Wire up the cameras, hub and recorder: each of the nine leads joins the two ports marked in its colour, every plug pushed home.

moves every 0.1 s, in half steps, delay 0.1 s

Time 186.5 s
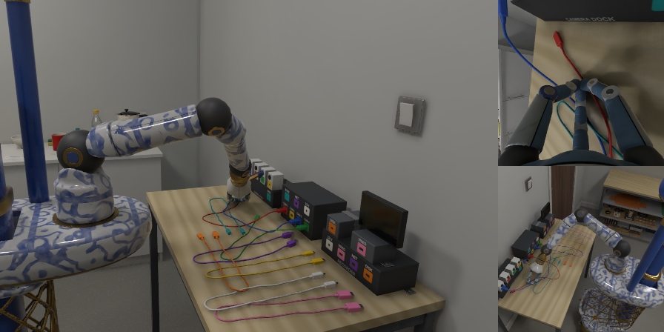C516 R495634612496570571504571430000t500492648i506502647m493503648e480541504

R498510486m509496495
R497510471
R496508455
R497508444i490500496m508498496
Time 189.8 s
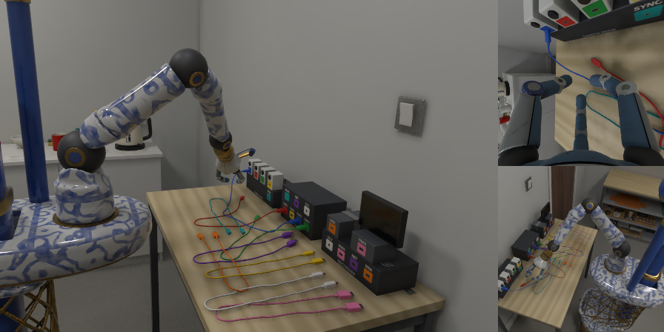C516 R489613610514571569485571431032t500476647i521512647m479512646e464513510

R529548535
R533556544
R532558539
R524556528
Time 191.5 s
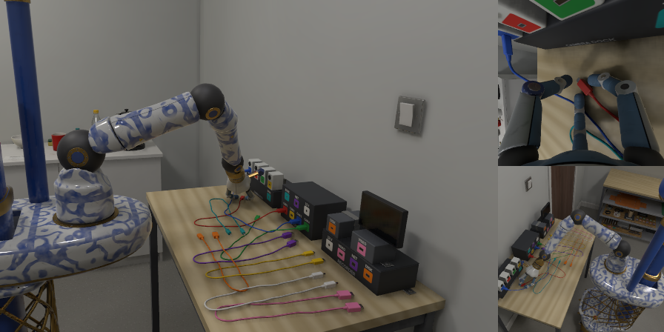C516 R498634620513570570487571431028t500477647i520508646m480508646e474533519

R498508499t500503499i498502500m503503500
R500508500t500506497i492499497m509499497
Rt500510495i486495493m514496493
R498506499t500515494i482493492m518494492
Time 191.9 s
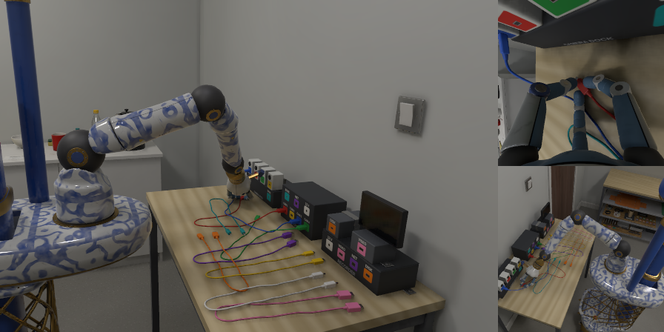C516 R498635620512571570487571431012t500486645i514504645m487504645e475534519

Ri483494492
Rt500506497
R500498500
R500492500m516496492
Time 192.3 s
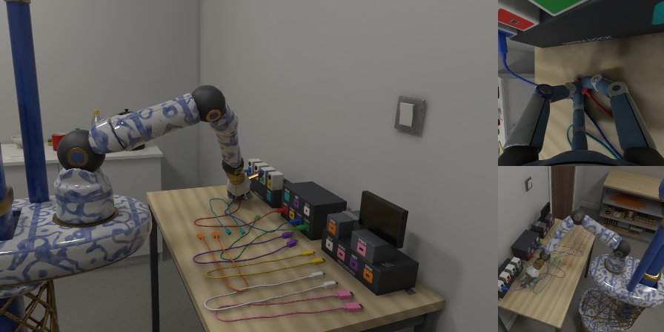C516 R498635620512571570487571431004t500494643i513502645m488501645e475534519

R499478502
R499464502
R500462500
R501470498
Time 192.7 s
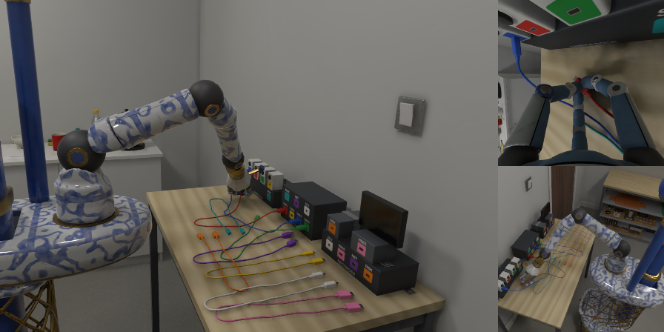C516 R498630620512571570487571430004t500495643i512502645m488501645e473531518

R500482500
hold
R500498500
hold
R500498500
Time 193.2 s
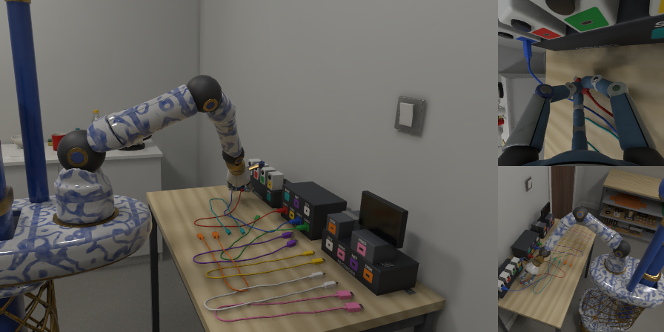C516 R498627620512571570487571430004t500495643i512502645m488501645e472528517

R496492503500510500500
R493482505500522500500
R486468513503542499500e424428576
R484458517504558497500e389418604
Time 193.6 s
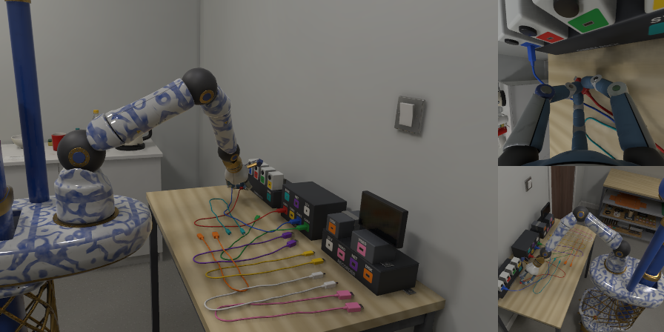C516 R497625621520571568479571432004t500495643i512502645m488501645e469524521

R482456522505570496500e363428620
R483462520505574496500e348454622
R484468518503568495500e348478610
R485472519502560496500
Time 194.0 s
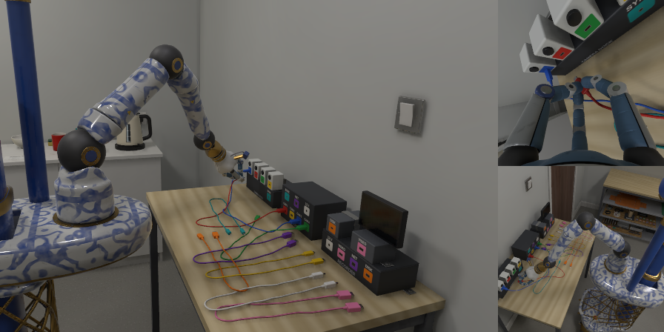C516 R494617624551569552451573452004t500495642i512502645m488501645e443510544

R493478521502552496500
R503490524502542496500
R517502523499530497500
R530510520498516499500t500504498
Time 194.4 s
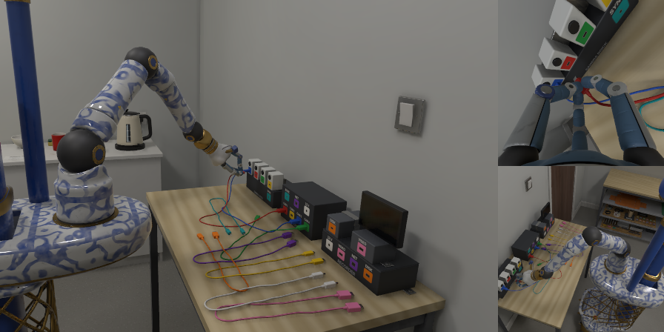C516 R495614629568567530439574473004t500495642i513502645m488502645e422514560

R531512514i483496491
R522508509
R512502506
R507500504
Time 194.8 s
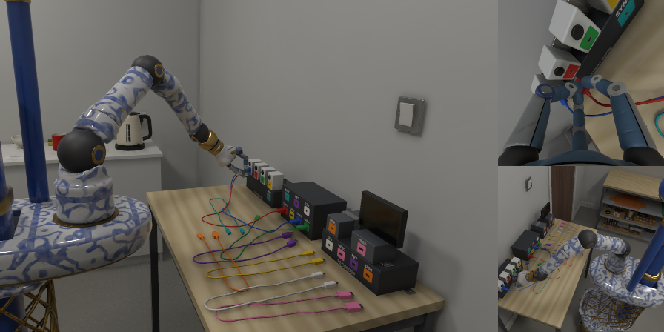C516 R500616631569567528438574474004t500495643i512502645m488502645e425518562

hold
hold
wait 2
R504502502
R510506503499502502500
